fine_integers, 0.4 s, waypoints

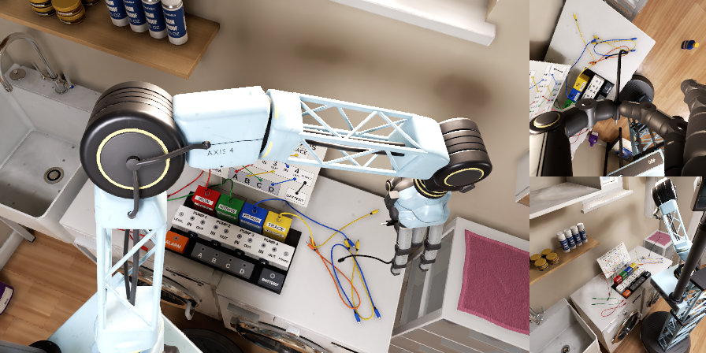R 621 -195 616, 1 -1 -100, -65 -76 0, 3, tips 0 -15 159, 30 96 176, 0 11 161, -30 95 176. Base. Camera 169 -161 1401, 39 28 -88, 64 -76 5
62105,-19537,61650,29420,-10909,151,311,0,-1500,15867,3034,9572,17620,0,1141,16122,-3034,9499,17585,0,0,0

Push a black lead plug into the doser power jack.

62102,-19573,61651,29409,-10941,153,0,0,48,14814,3034,9539,17635,0,-1302,14471,-3034,9538,17573,-1,0,3
